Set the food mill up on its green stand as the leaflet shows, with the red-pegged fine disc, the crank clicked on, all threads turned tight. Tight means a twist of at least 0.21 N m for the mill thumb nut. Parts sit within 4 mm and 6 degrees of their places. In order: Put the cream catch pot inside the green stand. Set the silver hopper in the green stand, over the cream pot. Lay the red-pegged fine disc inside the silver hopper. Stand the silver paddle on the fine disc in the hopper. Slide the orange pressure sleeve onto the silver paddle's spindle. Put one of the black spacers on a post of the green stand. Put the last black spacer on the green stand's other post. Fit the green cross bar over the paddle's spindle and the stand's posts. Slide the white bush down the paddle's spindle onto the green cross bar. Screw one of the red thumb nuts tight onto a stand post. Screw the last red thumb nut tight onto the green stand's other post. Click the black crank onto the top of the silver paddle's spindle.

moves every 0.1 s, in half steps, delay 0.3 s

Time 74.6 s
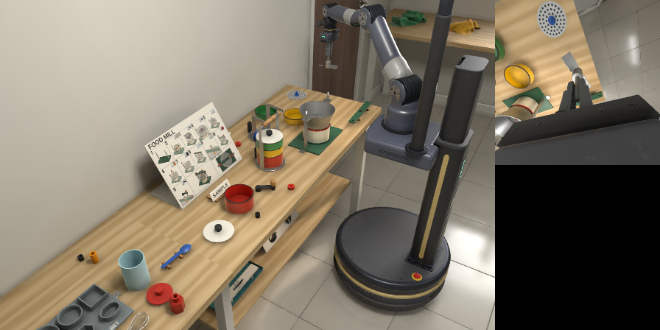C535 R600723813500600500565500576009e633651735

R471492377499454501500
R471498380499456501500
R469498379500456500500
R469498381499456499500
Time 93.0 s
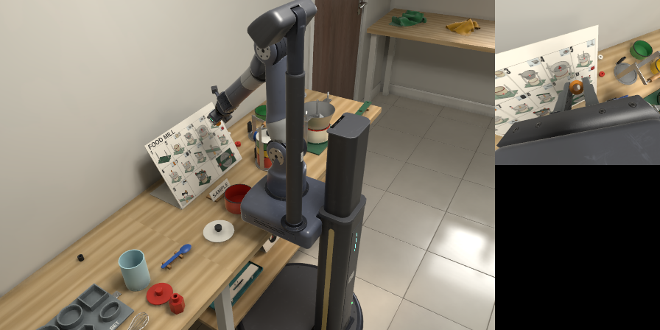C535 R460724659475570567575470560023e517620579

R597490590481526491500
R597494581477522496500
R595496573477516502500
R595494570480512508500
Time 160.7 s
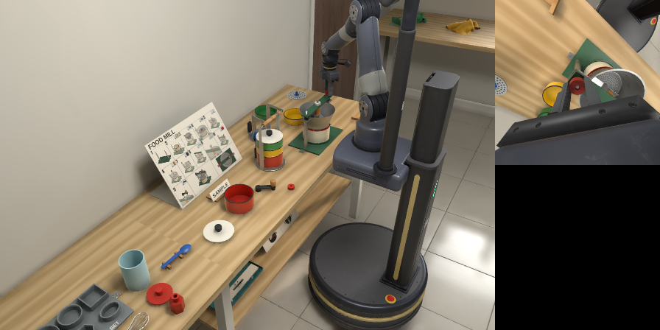C535 R589743736500600500519500402028e609627676

R500502500500612500500
R500502500500572500500
hold
hold
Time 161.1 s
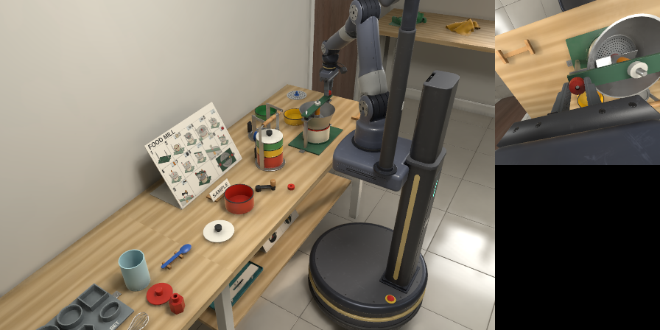C535 R589743736500600500435500424028e609627676

hold
R500502500500502500510
hold
hold
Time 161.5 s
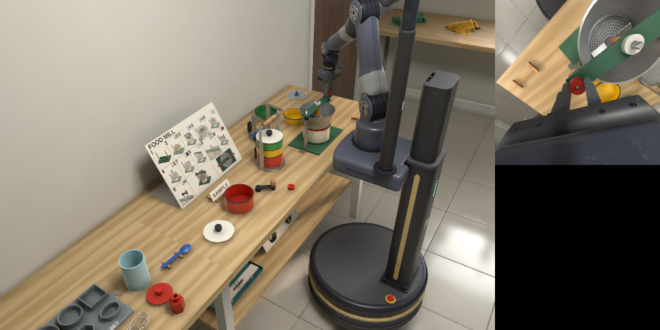C535 R589743736500600500415500447028e609627676

hold
R501500499501474501500
R501500499500426500500
R501500499500392500500
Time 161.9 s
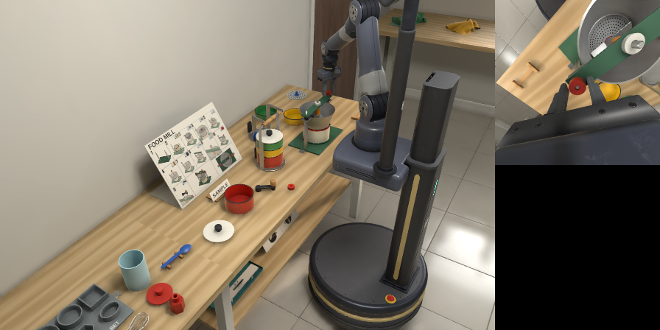C535 R588743736500600500415500448038e609627676

R500500500500384500500
R501498499500384500500
R501498499500382500500
R501500499500380500500
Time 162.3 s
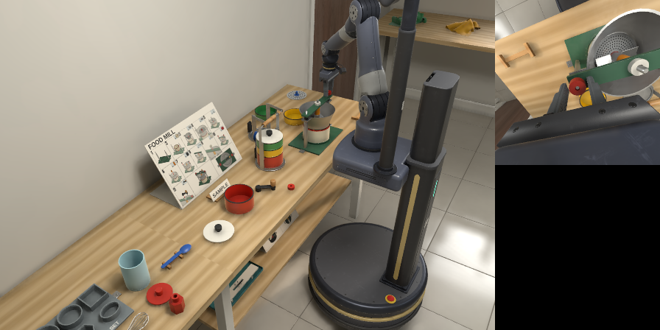C535 R588744736500600500449500414038e609627676

R500500500500384500500
R500500500500382500500
R500500500500380500500
R501500499500382500500
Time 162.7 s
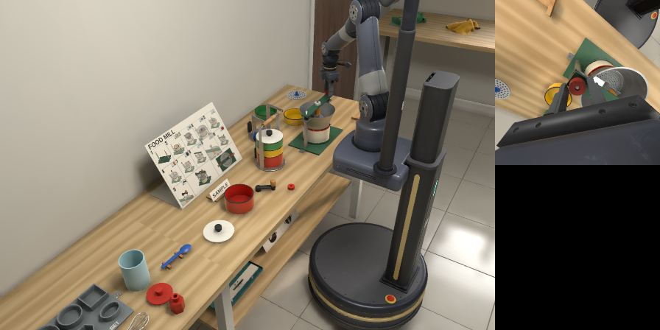C535 R589743736500600500524500403038e609627676

R501498499500380500500
R501498499500382500500
R500500500500380500500
R500500500500380500500
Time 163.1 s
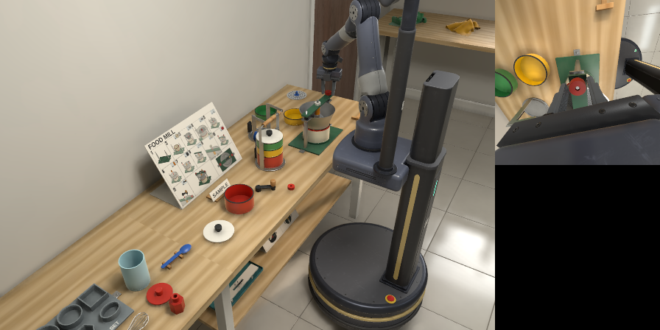C535 R589744736500600500595500469038e609627676

R500500500500382500500
R501498499501382499500
R501498499501382499500
R500500500500380500500
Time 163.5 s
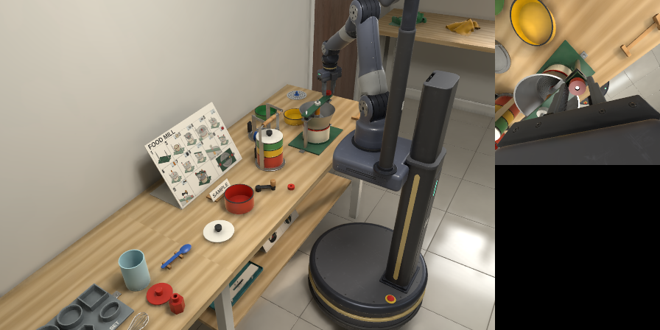C535 R589744736500600500583500555038e609627676

R500500500500380500500
R501500499500380500500
R501500499500382500500
R500500500500380500500
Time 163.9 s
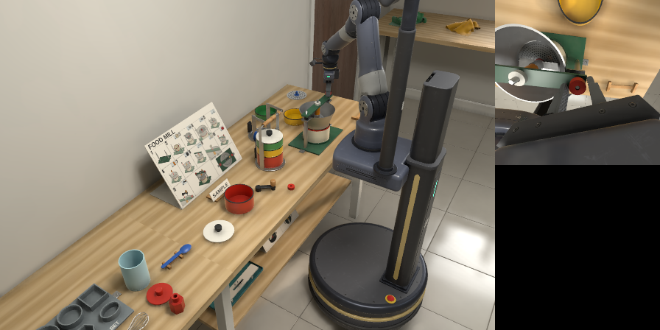C535 R589743736500600500521500598038e609627676

R500498500500382500500
R501498499500382500500
R501500499500380500500
R500500500500406500462
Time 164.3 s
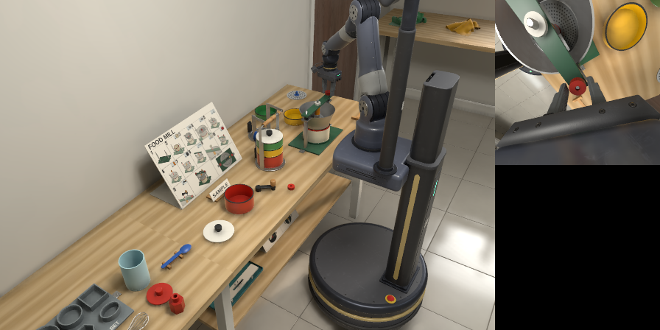C535 R589744736500600500428500569038e609627676

R500500500500456500500
hold
hold
hold
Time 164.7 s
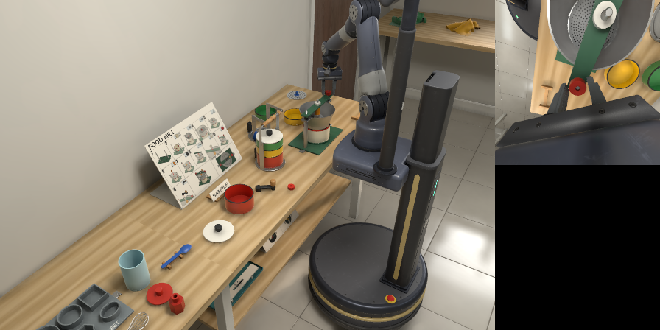C535 R589744736500600500400500495038e609627677

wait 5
R501500499
hold
hold
R503498497500550500500
R503496497500600500500
R503496497500618500500
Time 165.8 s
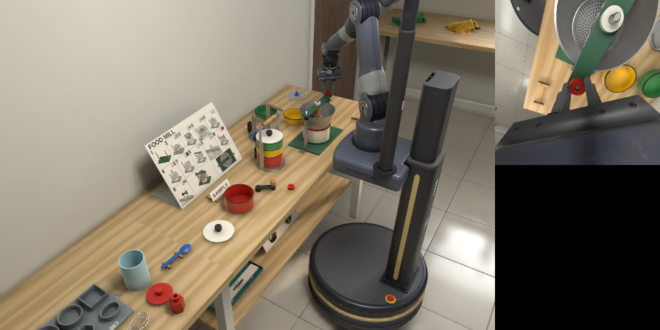C535 R589744736500600500401500490028e609627677

R501494499500618500500
R501494499500620500500
R501494499500620500500
R501494499500620500500
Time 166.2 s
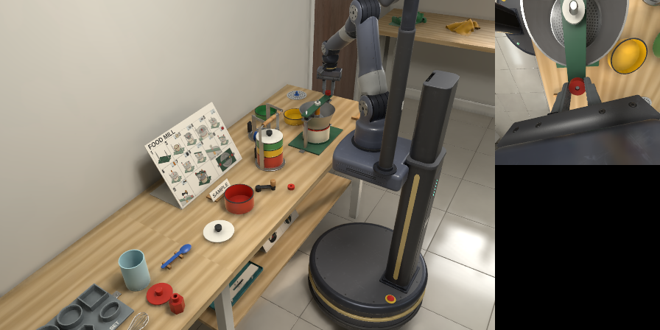C535 R589744736500600500412500547028e609627676

R501494499500616500500
R501494499500618500500
R501494499500622500500
R501494499500616500500
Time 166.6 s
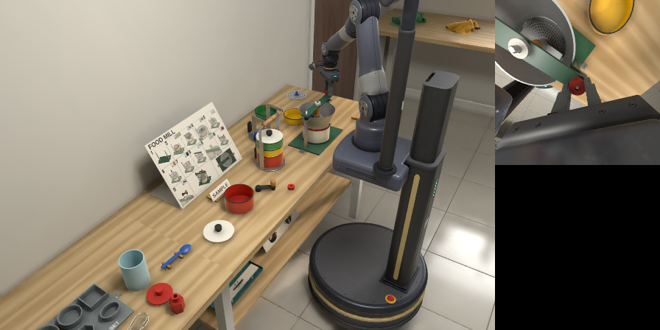C535 R589744736500600500472500596028e609627676

R501494499500616500500
R501492499500620500500
R501492499500620500500
R501492499500618500500
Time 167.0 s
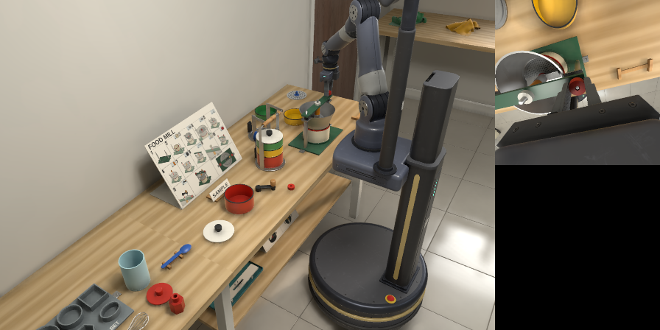C535 R589744736500600500556500583028e609627676

R501492499501620501500
R501492499501618501500
R501492499501622501500
R501492499501620501500
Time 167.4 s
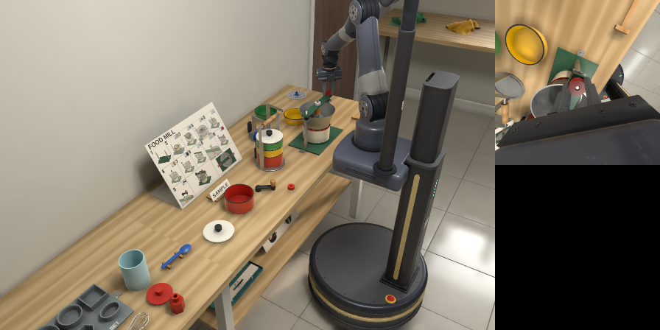C535 R589744736500600500600500507028e609627676

R501492499501618501500
R501492499501618501500
R501492499501618501500
R501492499501618501500
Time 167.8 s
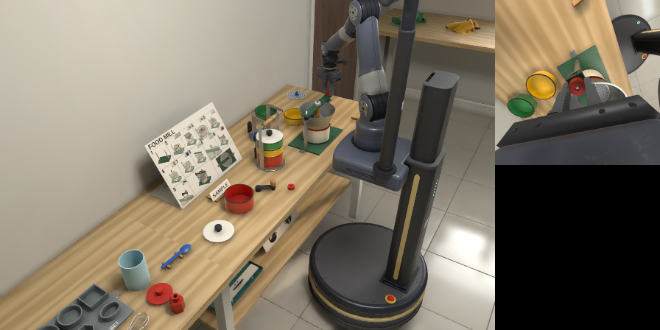C535 R588744736500600500567500426028e609627676

R501492499501620501500
R503492497501618501500
R503492497500612500500
R503492497500570500500
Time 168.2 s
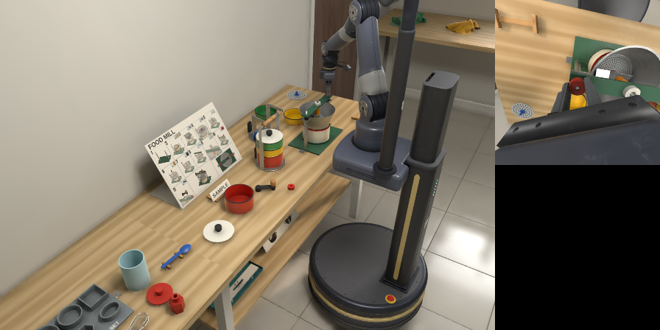C535 R588744736500600500484500401028e609627677

hold
hold
hold
R503492497500500500510
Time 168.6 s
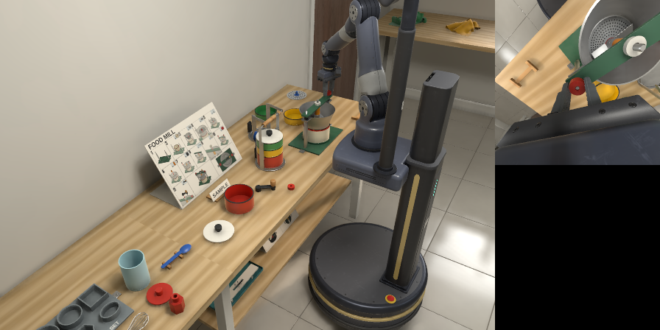C535 R588744736500600500415500447028e609627676

hold
hold
hold
R500502500500472500500
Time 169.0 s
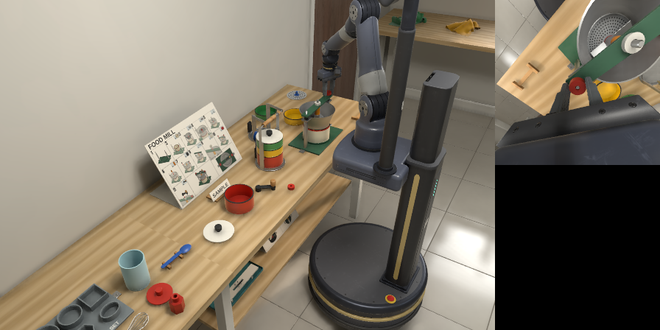C535 R589743736500600500414500449036e609627676

R500504500500424500500
R500504500500392500500
R501502499500382500500
R501500499500380500500
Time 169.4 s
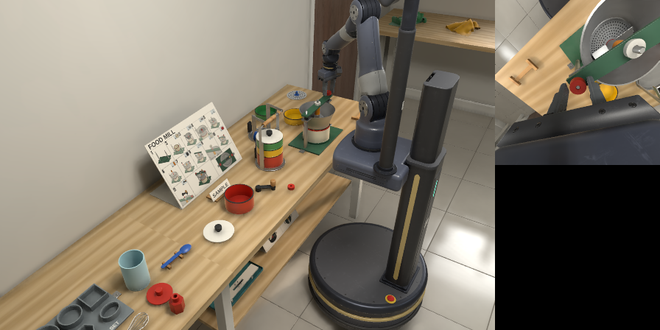C535 R589743736500600500418500442038e609627676

R501500499500382500500
R500500500500382500500
R500500500500380500500
R501498499500382500500
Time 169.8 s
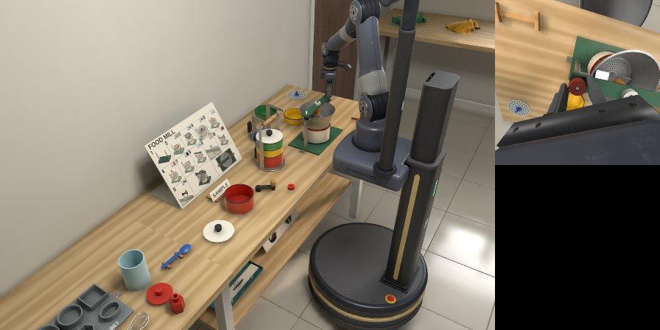C535 R589744736500600500501500400038e609627676

R501498499500380500500
R501498499500380500500
R500500500500378500500
R500500500500382500500
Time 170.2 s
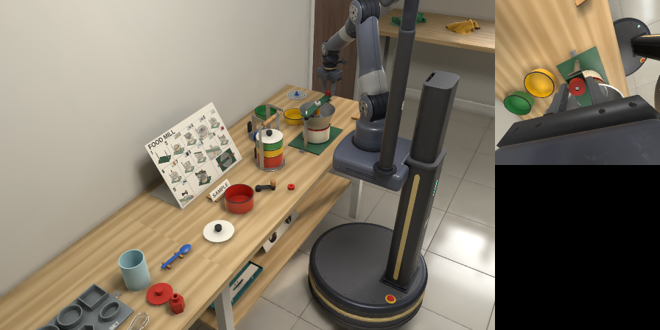C535 R589744736500600500578500438038e609627676

R500500500500382500500
R501498499500382500500
R501498499500382500500
R501500499500382500500
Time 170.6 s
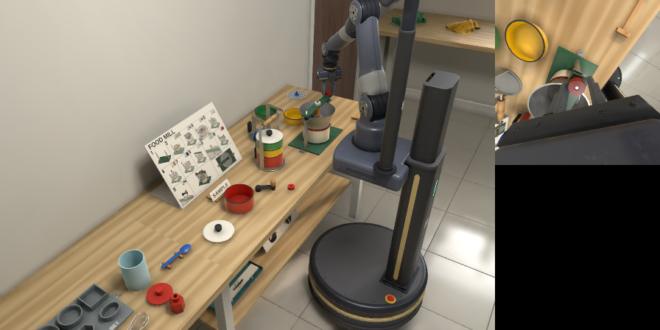C535 R589744736500600500597500524038e609627677

R500500500500380500500
R500500500500382500500
R500498500500380500500
R501498499500380500500
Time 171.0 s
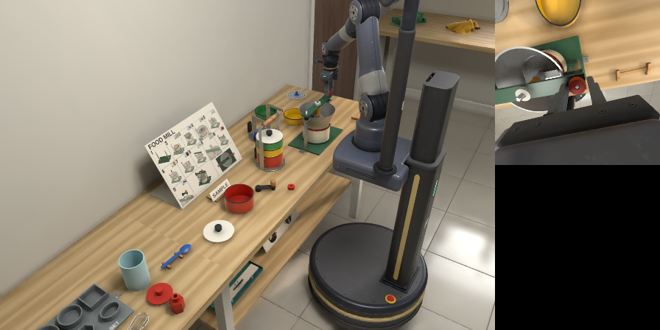C535 R589744736500600500542500591038e609627676

R501498499500380500500
R500500500500380500500
R500500500501378501500
R500500500501382501500
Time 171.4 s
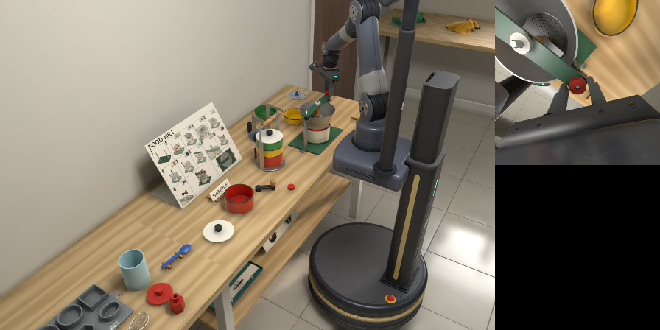C535 R589744736500600500465500594038e609627676

R501498499500380500500
R501498499500408500462
R500500500500458500500
R500500500500490500500
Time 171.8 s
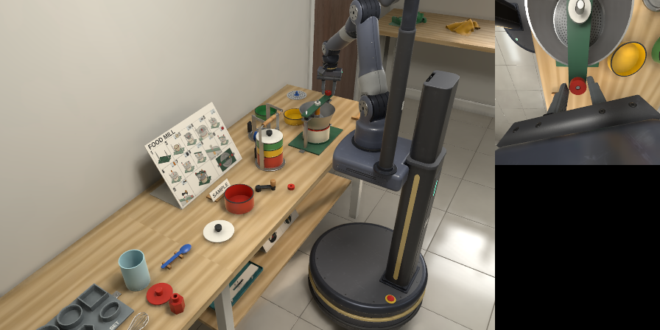C535 R589744736499600500402499520038e609627676

hold
hold
hold
R501498499500550500500
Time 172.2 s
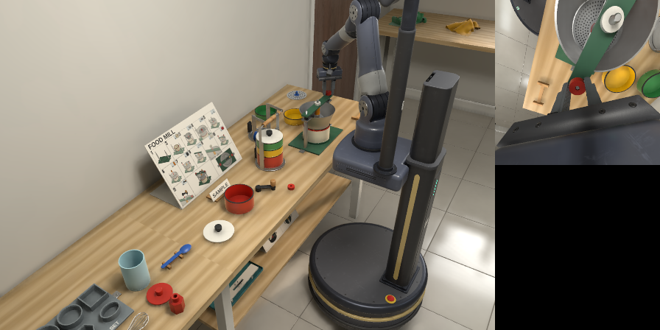C535 R589744736500600500401500489028e609627677

R501496499500600500500
R501496499500618500500
R503494500500620500500
R503494500500620500500
R503494500500622500500
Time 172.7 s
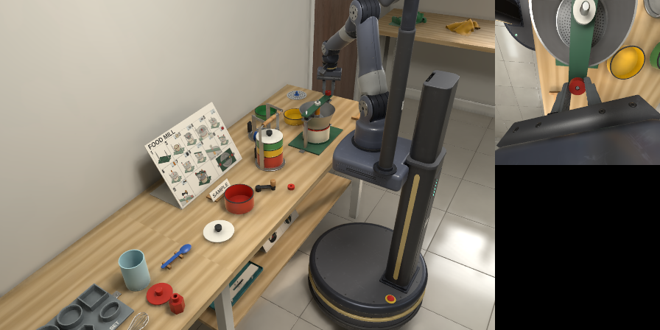C535 R588744736499600500407500536028e609627676

R504494499500620500500
R503494497500620500500
R503494497500620500500
R503494497500620500500
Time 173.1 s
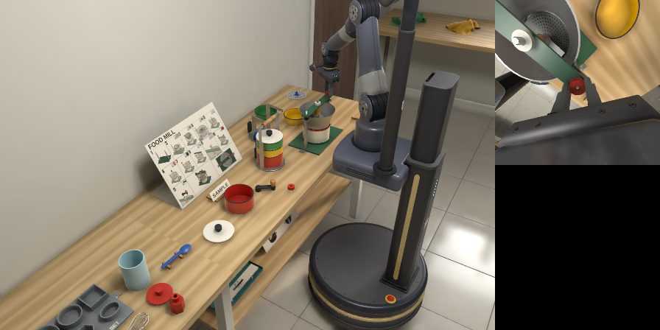C535 R588744736500600500470500595028e609627676

R503494497500618500500
R503492497500616500500
R503492497500618500500
R503492497500618500500
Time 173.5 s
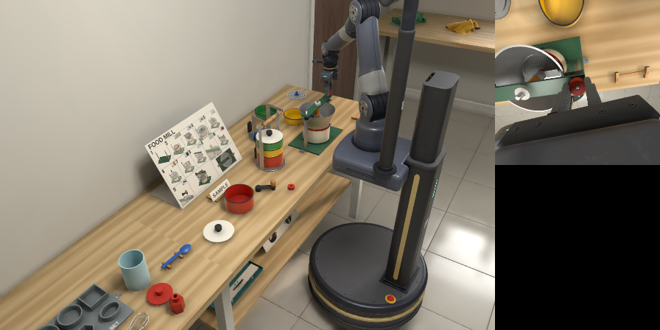C535 R588744736500600500557500582028e609627676

R503492497500622500500
R503492497500620500500
R503492497500620500500
R503492497500618500500
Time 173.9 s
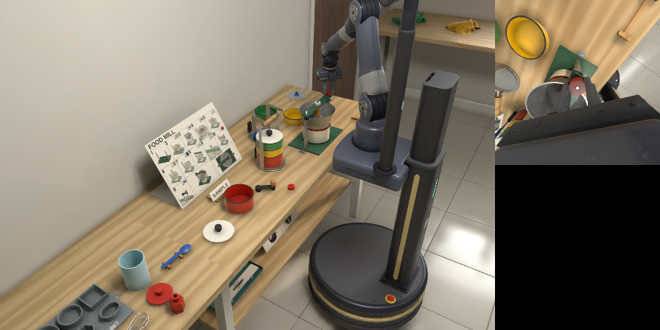C535 R588744736500600500600500507028e609627676

R503492497500618500500
R501492499500618500500
R501492499500620500500
R501492499500618500500
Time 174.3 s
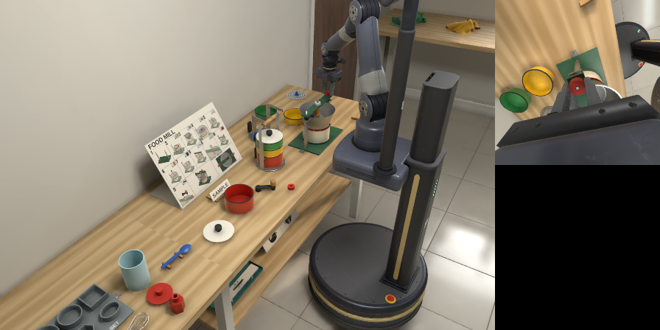C535 R589744736500600500568500426028e609627676

R501492499500618500500
R501492499501620501500
R501492499501620501500
R501492499500612500500
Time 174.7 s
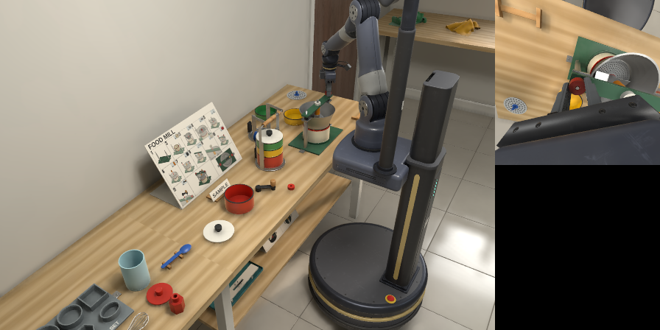C535 R589744736500600500485500401028e609627676

R501492499500568500500
hold
hold
R501492499500500500500
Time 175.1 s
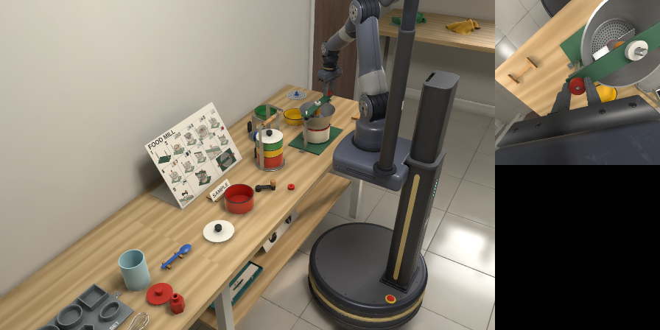C535 R589744736500600500417500445028e609627676

R501492499500500500510
hold
hold
hold
R501500499500492500500
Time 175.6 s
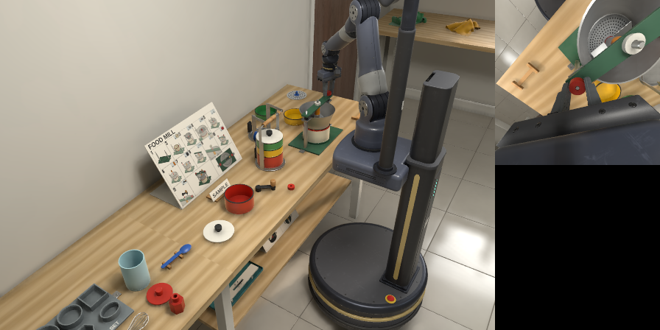C535 R589744736500600500414500448030e609627676

R501502499500454500500
R501506499500412500500
R501504499500392500500
R501500499500390500500
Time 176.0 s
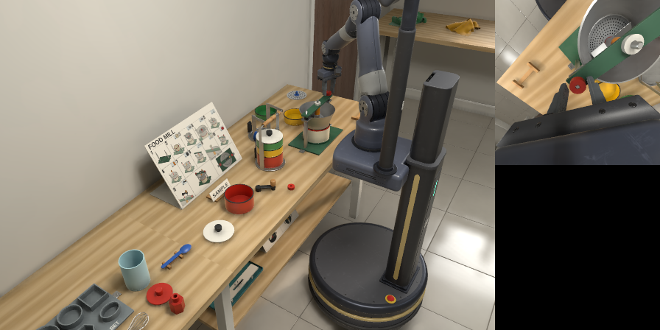C535 R589743736500600500415500448038e609627676

R500500500500386500500
R500500500500388500500
R500498500500388500500
R501498499500388500500
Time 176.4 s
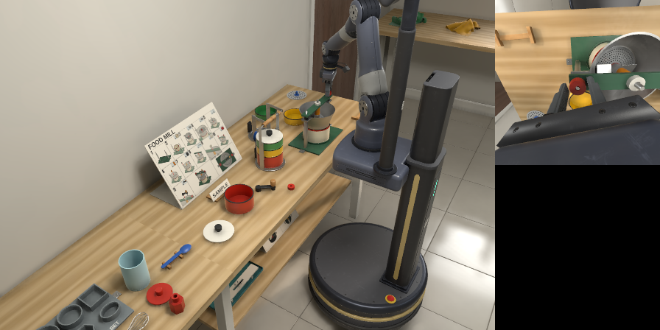C535 R589744736500600500474500403038e609627676

R501500499500386500500
R501500499500388500500
R500500500500388500500
R500498500500390500500
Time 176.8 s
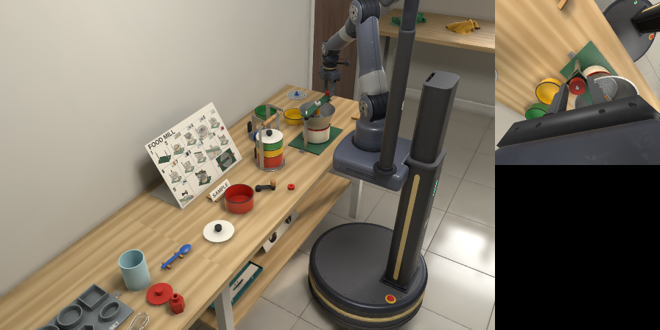C535 R589744736500600500546500411038e609627676

R500498500500388500500
R501498499500394500493
R501500499500436500500
R501500499500478500500
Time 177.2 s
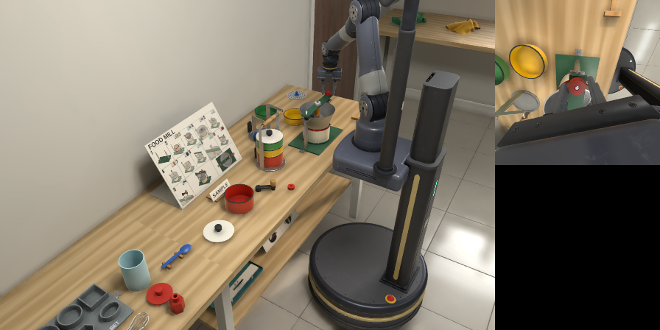C535 R589744736500600500599500486038e609627676

R500500500500496500493
hold
hold
hold
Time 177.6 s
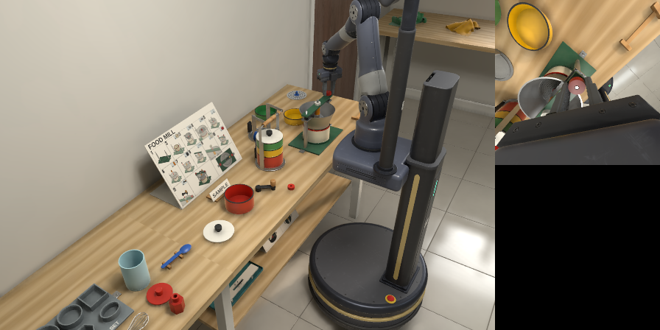C535 R589744736500600500593500536031e609627676

R503498500501500499493
R503498500500500500504
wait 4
R503498500500548500500
R503496500500594500500
R503494500500612500500
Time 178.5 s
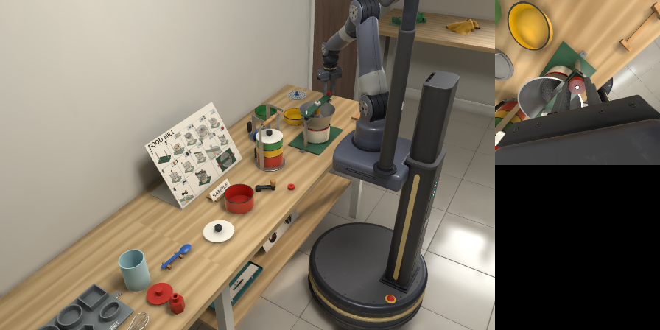C535 R589744736500600500593500536029e609627676

R503494500500614500500
R503492500500614500500
R503492500500614500500
R503492500500612500500
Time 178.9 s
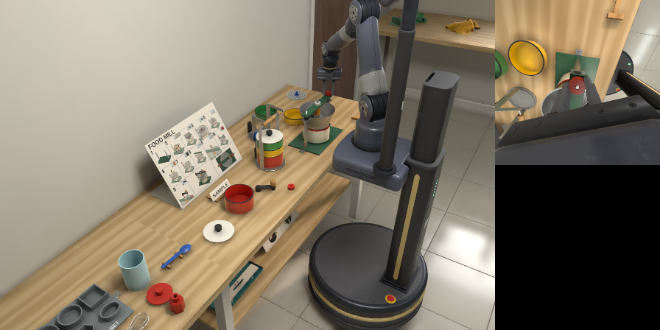C535 R588744736499600500596501472029e609627676

R504492499500612500500
R504492499500616500500
R504492499500616500500
R504492499500616500500
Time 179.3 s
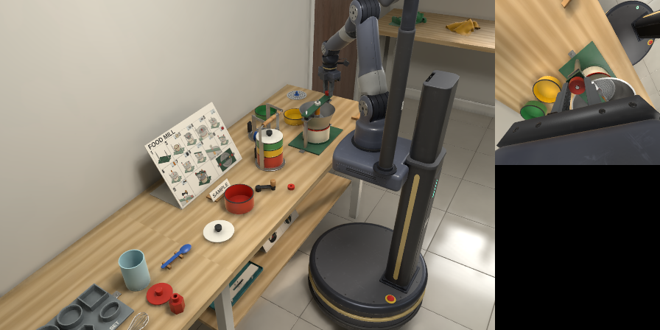C535 R588744736499600500543500410029e609627676

R501494499500616500504
R500496500500614500500
R500496500500608500500
R500498500500566500500
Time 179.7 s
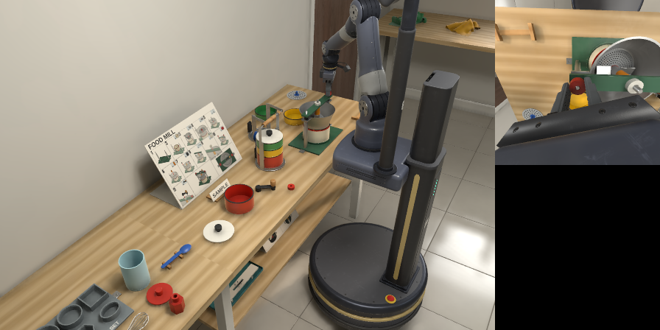C535 R589743736500600500460500408030e609627676

hold
R503498500500506500500
hold
R501498499500502500519
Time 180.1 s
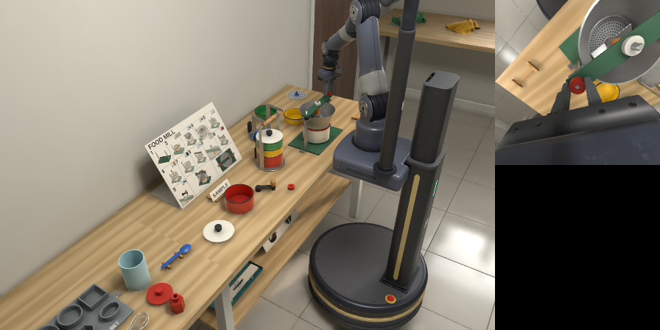C535 R589743736500600500415500447029e609627676

hold
hold
hold
R500494500500498500500
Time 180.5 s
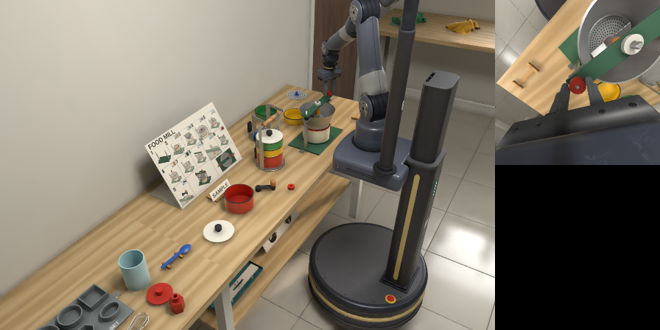C535 R589743736500600500415500448033e609627676

R500464500500490500500
R497434494500476500506
R480430470500454500500
R458444441500434500500
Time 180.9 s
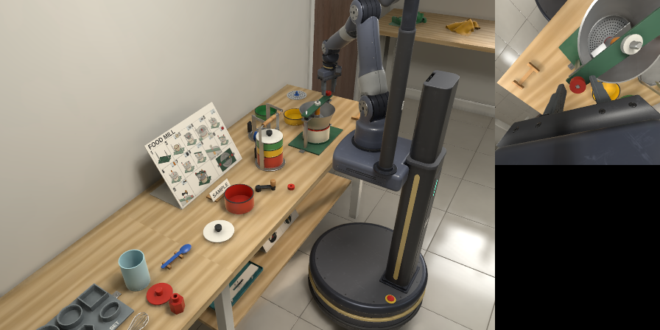C535 R589742736500600500415500447048e609627676

R440470419500430500500
R432492408500432500500
R426500399500430500500
R428500403499432501500
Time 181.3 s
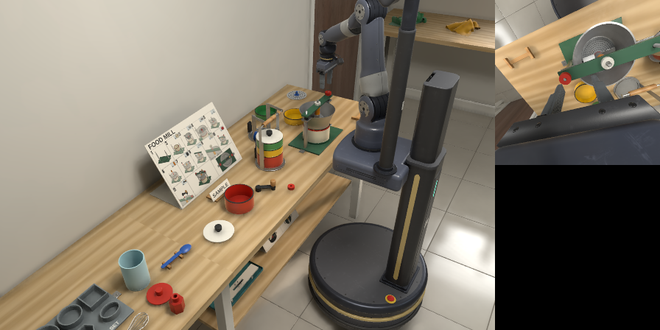C535 R584729729500600500436500423054e611622664

R429500405499432501500
R429502402499430501500
R435502399497428500500
R439500398497428500500
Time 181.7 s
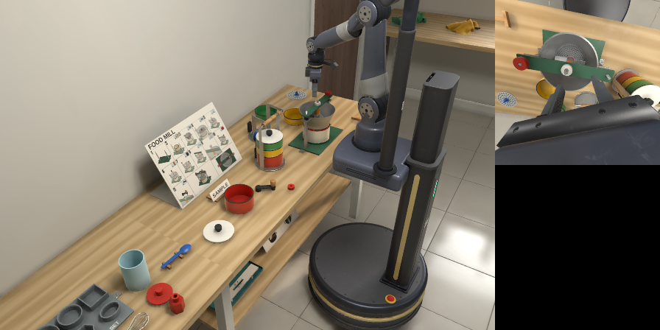C535 R566728706500600501490501400054e611620653

R443500394499428501500
R449500388499424501500
R456500387499424501500
R459500384499422501500
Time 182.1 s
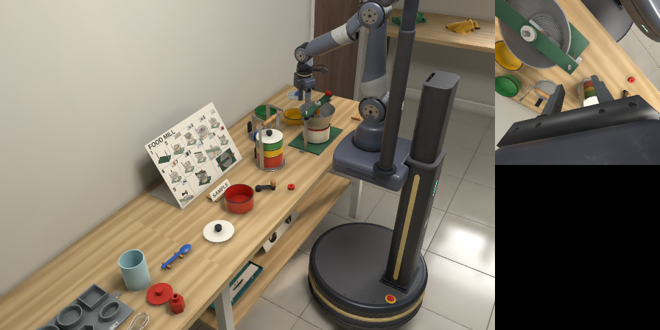C535 R552728683500600500543500410054e611620648

R466500383497422500500
R472502383497422500500
R475504380499422501500
R478508381499422501500
